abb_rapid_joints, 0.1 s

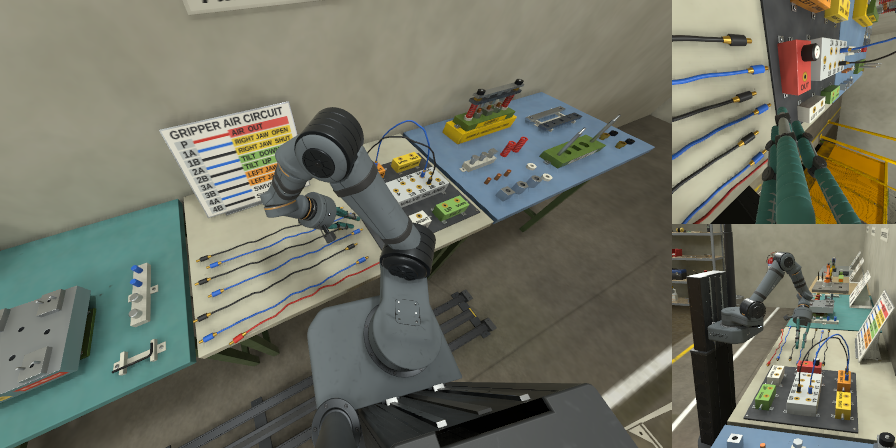R joints 21 -77 32 121 -58 78 10, 436 3 96, 17 -70 -70, 71 -41 58, 25. Torso joints 741. Base. Head -13 55. Camera 11 153 714, 56 -13 -82, -22 -98 0
MoveAbsJ [20.6,-76.6,32.1,121.0,-57.5,78.2,10.3], vmax, fine, tool0;
g_MoveTo 24.6;
Set_torso [741.4];
Set_base [0.0,0.0,0.0];
Set_head [-12.6,55.0];

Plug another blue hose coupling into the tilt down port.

MoveAbsJ [17.3,-83.0,31.4,126.2,-51.0,76.6,10.4], vmax, fine, tool0;
Set_base [0.0,0.2,0.0];
